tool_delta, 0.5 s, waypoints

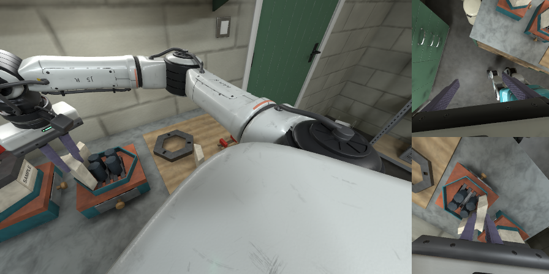R -374 342 280, -18 98 11, -48 1 -88, 25. L -391 96 -228, 0 100 0, 47 0 88, 128. Base. Head -62 41. Camera 1351, 0 66 75, 100 0 0

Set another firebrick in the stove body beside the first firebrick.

R504501519500500502490 L500500500
